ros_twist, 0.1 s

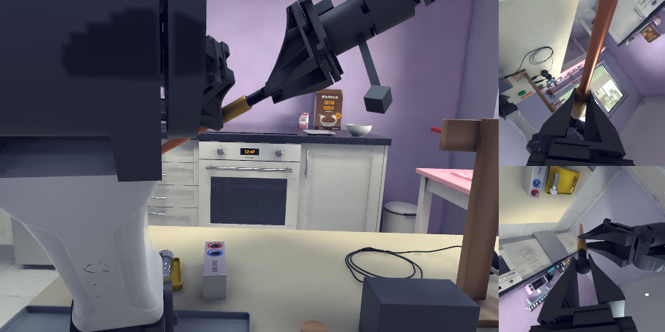R 286 164 302, 27 85 -46, -77 48 43, 23. L 318 253 260, 63 -67 -39, 66 19 73, 21. Camera -198 197 288, 98 0 -19, 1 -100 3

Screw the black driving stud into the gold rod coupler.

right_twist: {linear: {x: -0.003, y: 0.018, z: 0.004}, angular: {x: 0.63, y: 1.90, z: -1.00}}
right_gripper: {position: 0.013}
left_twist: {linear: {x: 0.004, y: 0.011, z: -0.005}, angular: {x: 0.05, y: 0.00, z: 0.05}}
left_gripper: {position: 0.011}
